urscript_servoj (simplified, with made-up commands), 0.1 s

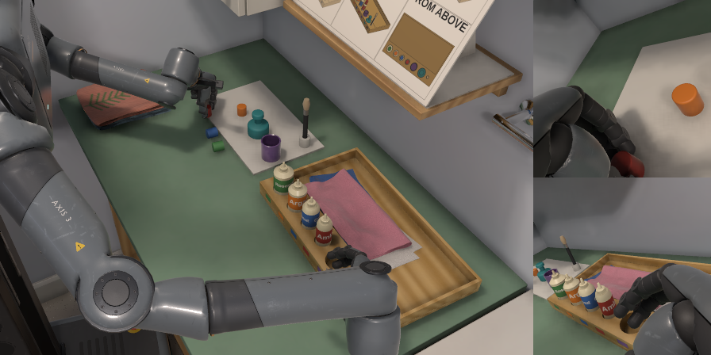R joints 23 53 -16 64 117 -81 -26, 527 -326 142, -42 67 -61, 85 52 -1, 53, tips 17 12 124, 27 81 125, 6 81 125, -13 40 67. L joints -6 36 -30 106 -10 -86 98, 448 341 29, 0 1 -100, -47 -88 0, 19, tips 17 -26 124, 25 -62 125, 6 -61 125, -13 -40 67. Torso joints 743. Camera 261 -930 991, 19 70 -69, 96 -27 -1
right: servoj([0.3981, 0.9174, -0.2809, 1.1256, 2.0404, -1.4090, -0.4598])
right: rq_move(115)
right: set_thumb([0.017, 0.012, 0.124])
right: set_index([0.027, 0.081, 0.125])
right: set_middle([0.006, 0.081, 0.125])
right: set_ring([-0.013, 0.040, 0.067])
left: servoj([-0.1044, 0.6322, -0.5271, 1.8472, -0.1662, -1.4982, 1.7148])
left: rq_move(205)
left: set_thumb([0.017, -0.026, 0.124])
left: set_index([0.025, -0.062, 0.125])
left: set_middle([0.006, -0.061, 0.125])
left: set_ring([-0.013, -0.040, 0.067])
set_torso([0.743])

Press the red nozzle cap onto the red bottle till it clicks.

right: set_ring([-0.013, 0.041, 0.066])
left: rq_move(245)
left: set_thumb([0.017, -0.035, 0.122])
left: set_index([0.025, -0.058, 0.124])
left: set_middle([0.006, -0.057, 0.123])
left: set_ring([-0.013, -0.040, 0.066])
